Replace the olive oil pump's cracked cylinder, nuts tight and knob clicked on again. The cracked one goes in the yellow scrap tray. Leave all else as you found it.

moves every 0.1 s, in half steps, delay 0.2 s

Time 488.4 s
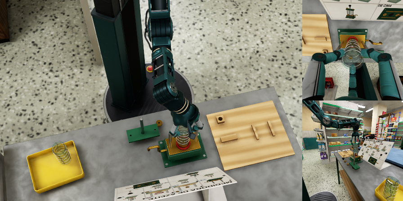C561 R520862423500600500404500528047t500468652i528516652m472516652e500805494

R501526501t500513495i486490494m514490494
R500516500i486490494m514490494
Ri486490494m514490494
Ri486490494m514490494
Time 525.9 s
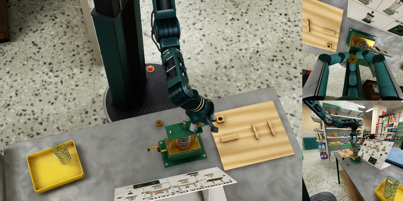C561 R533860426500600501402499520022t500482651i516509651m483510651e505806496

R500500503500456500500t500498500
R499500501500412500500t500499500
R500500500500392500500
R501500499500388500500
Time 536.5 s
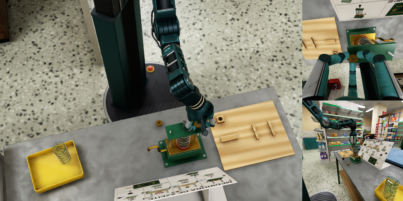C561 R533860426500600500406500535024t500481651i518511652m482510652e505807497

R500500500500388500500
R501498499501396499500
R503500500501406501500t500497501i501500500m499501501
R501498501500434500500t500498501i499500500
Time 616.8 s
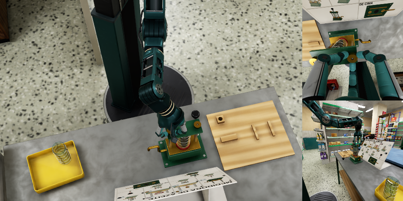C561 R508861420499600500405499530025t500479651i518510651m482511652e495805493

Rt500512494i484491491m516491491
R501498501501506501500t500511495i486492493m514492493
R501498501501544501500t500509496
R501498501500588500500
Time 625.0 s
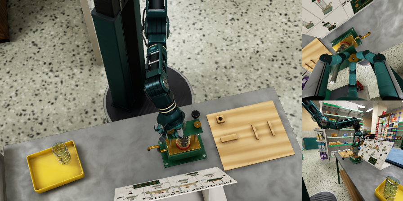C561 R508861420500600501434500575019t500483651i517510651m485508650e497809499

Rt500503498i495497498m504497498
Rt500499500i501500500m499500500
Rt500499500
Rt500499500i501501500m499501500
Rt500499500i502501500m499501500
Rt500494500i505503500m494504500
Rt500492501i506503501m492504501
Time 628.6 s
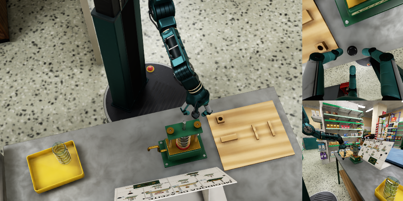C561 R535900462500600500419500559057t500463652i532518652m468518652e501822532

hold
R500520500
R501540499
R503544500
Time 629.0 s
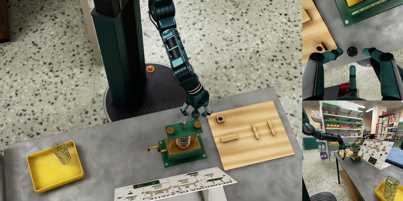C561 R535901462500600500419500559057t500463652i532518652m468518652e501822532

R501534501
R500518500
hold
R500500500
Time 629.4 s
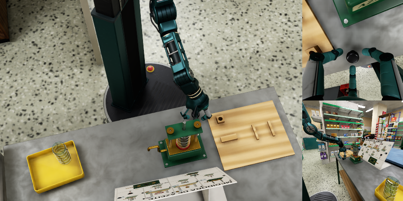C561 R536909462500600500419500559058t500463652i532518652m468518652e503821529

Rt500503500i498499500m502499500
Rt500505500i496498500m504498500
hold
Rt500505500i496498500m504498500
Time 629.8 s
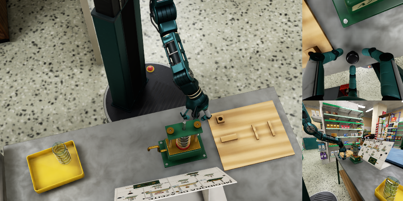C561 R535909462500600500419500559054t500465652i531518652m469518652e503821528

Rt500505500i496498500m504498500
Rt500505500i496498500m504498500
Rt500505500i496498500m504498500
Rt500505500i496498500m504498500
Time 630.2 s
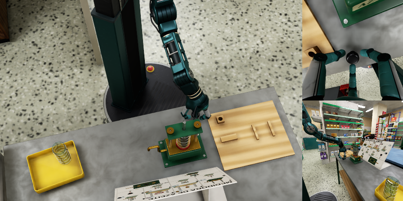C561 R535909462500600500419500559043t500471652i526515652m474515652e503821528

Rt500505500i496498500m504498500
Rt500505500i496498500m504498500
Rt500505500i496498500m504498500
Rt500499500i496498500m501500500
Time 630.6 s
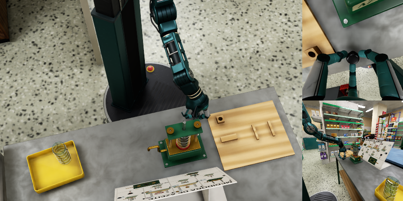C561 R535909462500600500419500559033t500477652i522513652m478513652e503821528

Rt500505498i494497497m506496497
Rt500513494i484491492m516491492
Rt500516493i481489490m520489490
hold
hold
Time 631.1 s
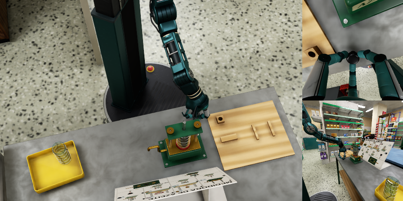C561 R535909462500600500419500559029t500479652i520511652m480512652e503821528

hold
R500472500
R500442500
R500414500
R500398500t500516492i480488488m520488489
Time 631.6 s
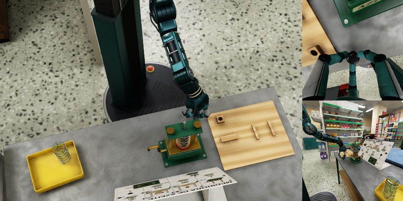C561 R536906462500600500419500559028t500479652i520511652m480512652e502821529

R500390500t500518491i477487487m523487487
R500390500t500520490i475485485m525485485
R500388500
R500388500
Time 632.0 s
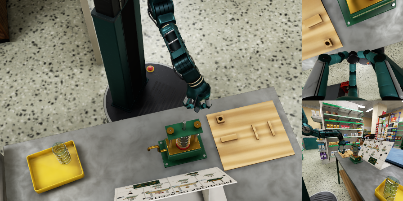C561 R535884462500600499419501559028t500479652i520511652m480511652e500823535

R500388497
R500388494
R497388489
R492390479
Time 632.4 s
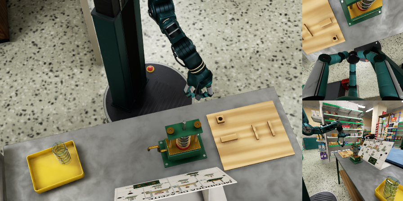C561 R535861462500600499419501559027t500479652i519511652m480511652e501822534

R486396462
R478408444
R472432425
R464456409
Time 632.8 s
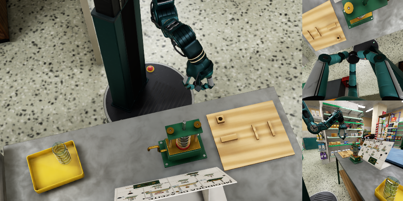C561 R533836455500600499419501559027t500479652i519511652m480511652e505818517

R461478401
R460492402
R466498414
R470500429
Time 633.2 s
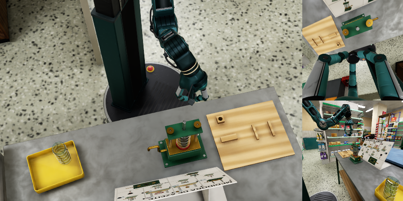C561 R526831438500600501419500559027t500479652i519511652m480511652e504811503

R481508453
R489514474
R495512490
hold
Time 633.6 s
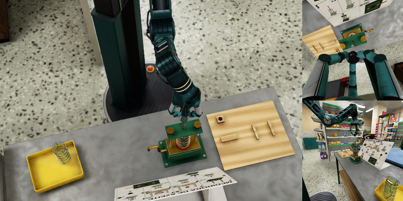C561 R520832424500600501419500559027t500479652i519511652m480511652e501804493

hold
hold
R503520497
R504540496
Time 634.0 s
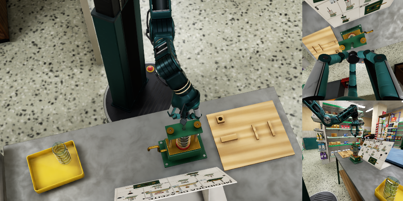C561 R520833424500600500419500559027t500479652i519511652m480511652e501804493

R504544498
R503534500
R503518500
R500506500
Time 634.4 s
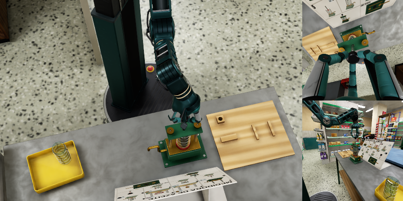C561 R521840423500600500419500559027t500479652i519511652m480511652e501806494

R500500500i475485484m524485485
hold
R500500500
R500504500
R500510500
R500512500
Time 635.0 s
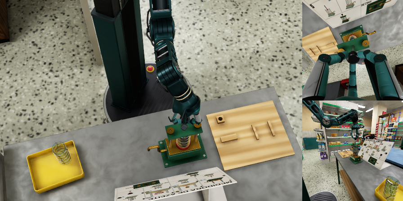C561 R521841423500600500419500559027t500479652i519511652m480511652e501806495

R499512501
R500514503
R500518503
R500500500i475484484m523486486
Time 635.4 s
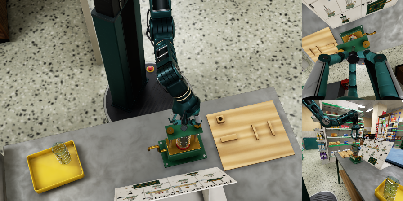C561 R521843423500600499419501559027t500479652i519511652m481511651e501806496

Ri475484485m523486487
Ri476484484m523486486
Ri476484484m523485486
Ri476484484m523485486
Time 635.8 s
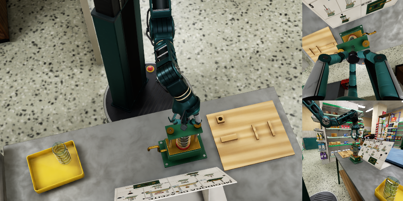C561 R521843423500600500419500559027t500479652i519511652m481511651e501806495

Ri476484484m523485486
R501500501i476484484m523485486
R501498501i476484484m523485486
R500496500i476484484m523485486
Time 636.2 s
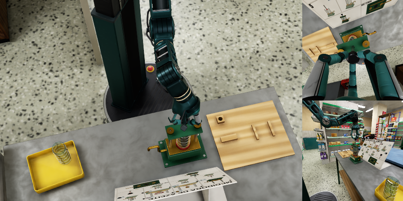C561 R521843423500600500419500559027t500479652i519511652m481511651e501806495

Ri476484484m523485486
Ri476484484m523485486
Ri476484484m523485486
Ri476484484m523485486
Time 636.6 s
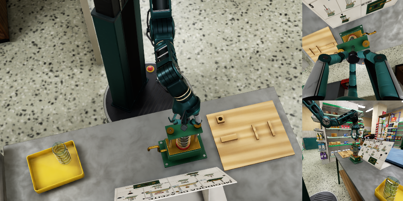C561 R521842423500600500419500559027t500479652i519511652m481511651e501806495

Ri476484484m523485486
R501506499i476484484m523485486
R500510500i476484484m523485486
R501512501i476484484m523485486
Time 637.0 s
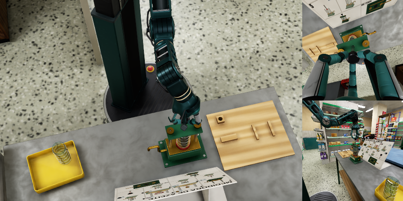C561 R521843423500600500419500559027t500479652i519511652m481511651e501806495

R500516503i476484484m523485486
R499520501i476484484m523485486
R500500500i476484485m523485487
Ri476483484m522486487
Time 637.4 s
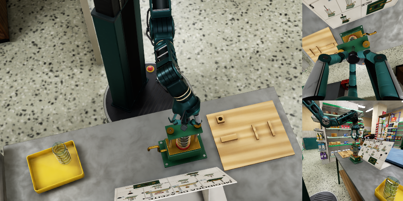C561 R521843423500600499419501559027t500479652i520511652m481511651e501806496

Ri476483485m523485487
Ri476483484m523485486
Ri476483484m523485486
Ri476483484m523485486
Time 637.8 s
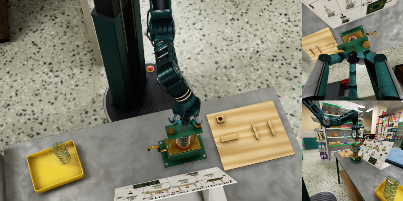C561 R521843422500600500419500559027t500479652i519511652m481511651e501806495

R500500503i476483484m523485486
R500498500i476483484m523485486
R500496500t500515493i483487490m516489492
Rt500514493i483487490m515489492
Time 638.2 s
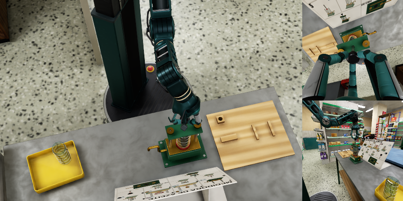C561 R521843423500600500419500559027t500479652i519511652m481511651e501807496

Ri483487490m515489492
Ri483487490m516489492
Ri483487490m516489492
Ri483487491m516489492
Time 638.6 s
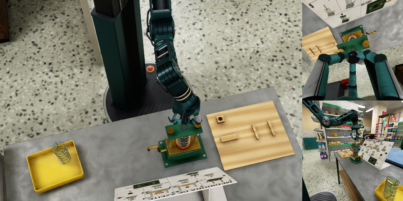C561 R521842423500600500419500559028t500479652i520511652m480511652e501806496

R500502497i483487491m516489492
Ri483487490m516489491
R500500500i483487490m516489492
Ri483487490m516489492
